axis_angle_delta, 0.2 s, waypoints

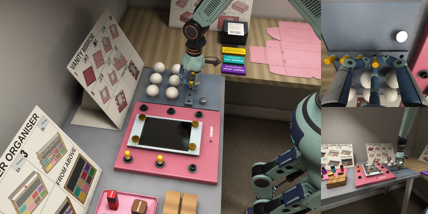R 446 -170 45, 0 0 -100, 50 86 0, 10, tips 0 -12 146, 13 7 146, -11 7 146. Base. Camera 407 822 841, 12 -72 -68, -99 -17 1

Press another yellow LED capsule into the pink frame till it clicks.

position: -0.2 1.6 2.9; rotation: 0.30 0.92 0.24 0.1; gripper: 0.0; thumb: 0.0 1.5 -0.8; index: -1.9 -1.1 -1.2; middle: 1.9 -1.1 -1.3
